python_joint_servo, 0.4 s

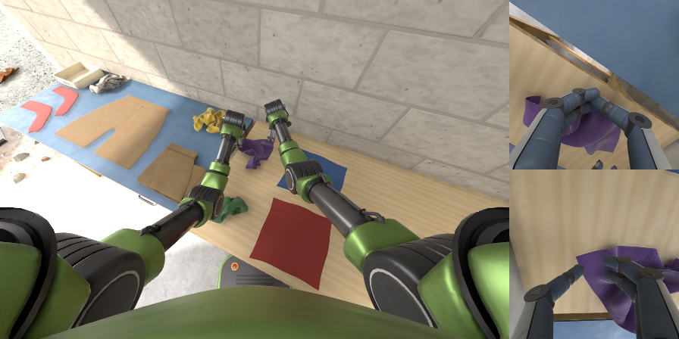R joints -12 47 49 -18 -64 -148, 765 -101 55, -7 2 -100, -96 28 7, 27, tips 0 -23 146, 12 22 146, -12 21 147. L joints -14 33 74 -12 -68 -162, 710 86 64, 0 0 -100, 100 5 0, 0, tips 0 4 141, 12 -1 143, -12 -7 145. Torso joints 580. Base. Head 0 58. Camera 105 0 771, 53 0 -85, 0 -100 0
right.servo_j([-0.212, 0.812, 0.850, -0.321, -1.109, -2.585])
right.gripper.move(0.027)
right.move_thumb(0.000, -0.023, 0.146)
right.move_index(0.012, 0.022, 0.146)
right.move_middle(-0.012, 0.021, 0.147)
left.servo_j([-0.244, 0.571, 1.293, -0.203, -1.195, -2.835])
left.gripper.move(0.000)
left.move_thumb(0.000, 0.004, 0.141)
left.move_index(0.012, -0.001, 0.143)
left.move_middle(-0.012, -0.007, 0.145)
torso.move(0.580)
base.move(0.000, 0.000, 0.000)
head.move(0.000, 1.011)

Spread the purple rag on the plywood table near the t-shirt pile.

right.servo_j([-0.215, 0.866, 0.683, -0.275, -0.937, -2.692])
right.gripper.move(0.029)
right.move_middle(-0.012, 0.023, 0.147)
left.move_thumb(0.000, -0.012, 0.132)
left.move_index(0.012, 0.008, 0.138)
left.move_middle(-0.012, 0.009, 0.137)
